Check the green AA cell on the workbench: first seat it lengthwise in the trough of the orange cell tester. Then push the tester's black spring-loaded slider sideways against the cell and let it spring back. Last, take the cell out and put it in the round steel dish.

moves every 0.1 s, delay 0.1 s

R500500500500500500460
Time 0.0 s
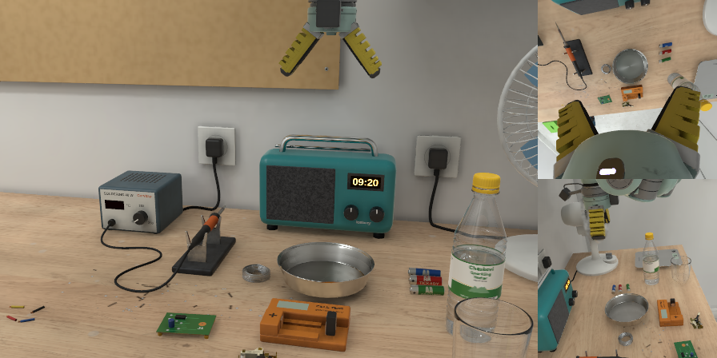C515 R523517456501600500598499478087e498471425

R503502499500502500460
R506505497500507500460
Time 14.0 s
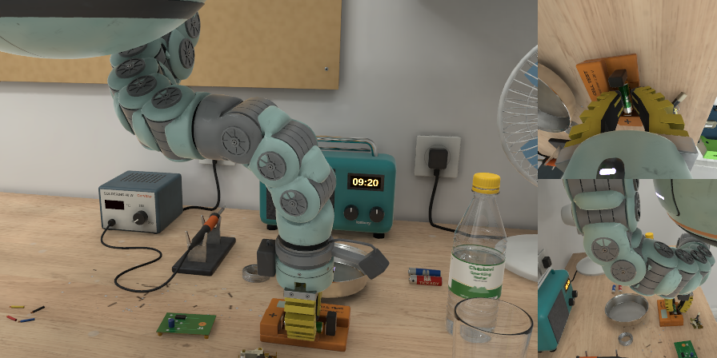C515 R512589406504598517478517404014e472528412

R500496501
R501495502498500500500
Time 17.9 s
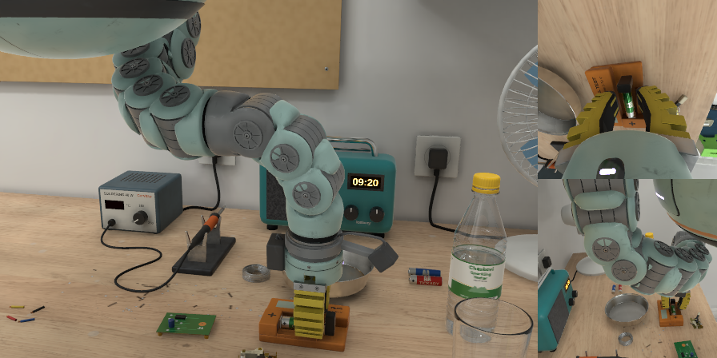C515 R514588407504599515478515404028e474527413

R491500496513500497500
R491501496513500498500
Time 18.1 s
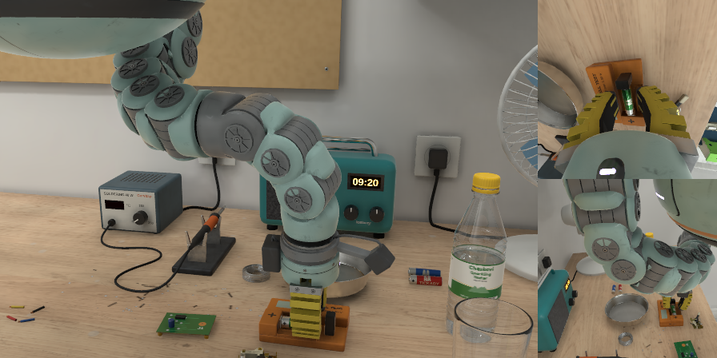C515 R513587406506597522478523405028e473528411

R495501497511500498500
R499500498507500498500
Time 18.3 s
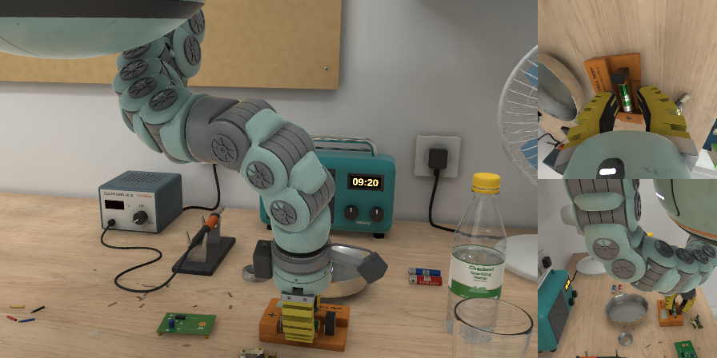C515 R511588406507595532479533408028e473528410

hold
hold
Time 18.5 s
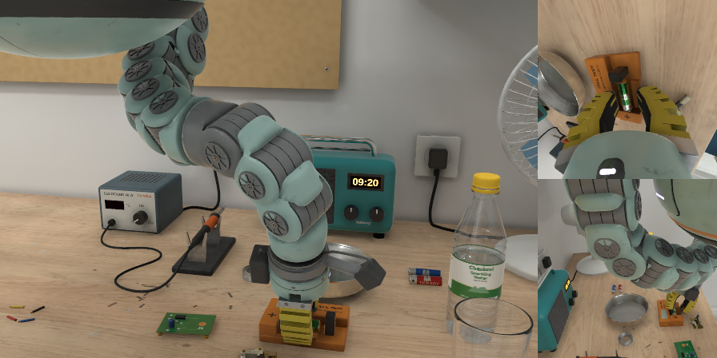C515 R511588405509592537479538410028e473528409

R500501500500500500500
hold
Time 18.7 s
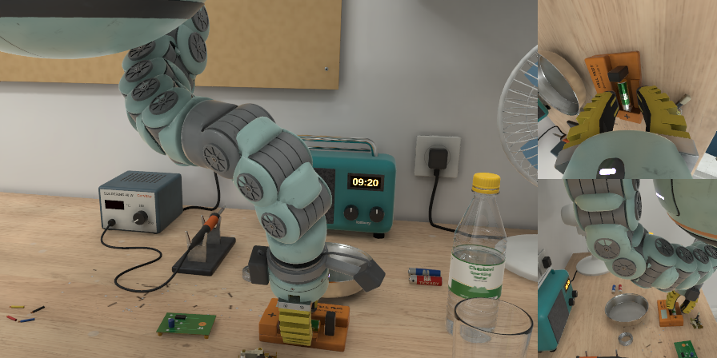C515 R510587405509592538479539410028e473528409

R500500500
hold
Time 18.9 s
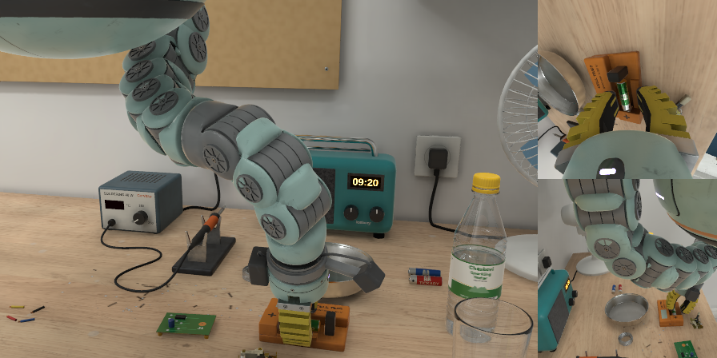C515 R510588405509592538480539410028e474528409

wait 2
R500504501
R499507501
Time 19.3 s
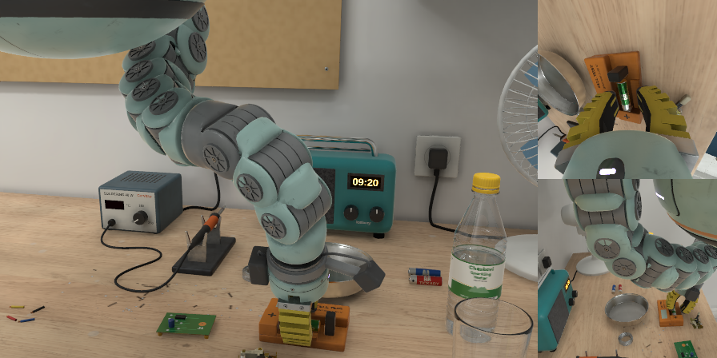C515 R510588405509592538479539410028e473528409

R499507501500501500500
R500505500
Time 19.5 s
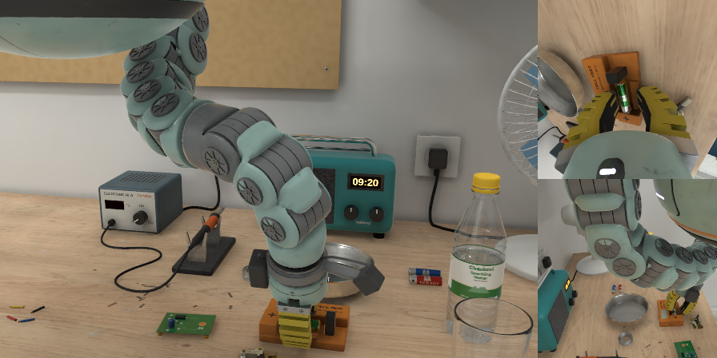C515 R510589405509592538479539410028e474529409

R500505499501500500500
R500504498502500500488
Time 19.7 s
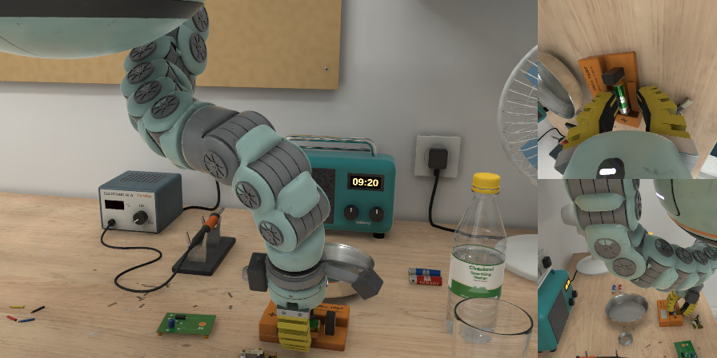C515 R510590405509592538479539410027e474530409

hold
R499503498500500500500
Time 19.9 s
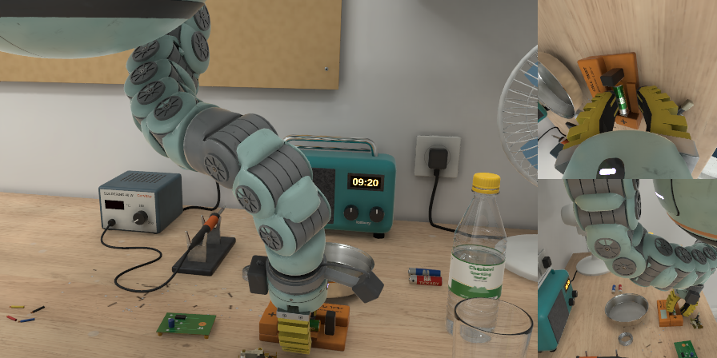C515 R510591405509591540479541411028e475530409

hold
R499502498500500500500
